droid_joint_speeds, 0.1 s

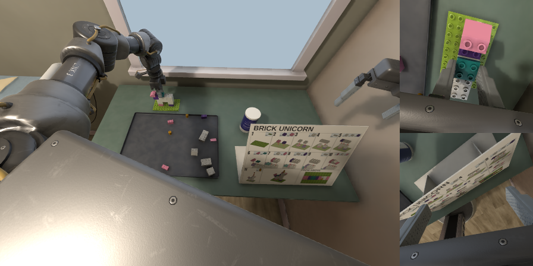R joints 130 30 -127 96 -72 32 150, 543 -287 387, 0 0 -100, 0 -100 0, 110. L joints 87 37 -120 49 -64 18 38, 612 482 99, 0 0 -100, 94 35 0, 31. Torso joints 765. Head 23 58. Camera 113 26 695, 48 20 -85, 39 -92 0

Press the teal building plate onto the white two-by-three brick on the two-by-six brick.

[0.00, 0.01, 0.00, 0.00, 0.00, 0.00, -0.01, 0.00, 0.00, -0.01, 0.01, 0.02, -0.01, -0.02, 0.02, 0.77, 0.000, 0.00, 0.00]
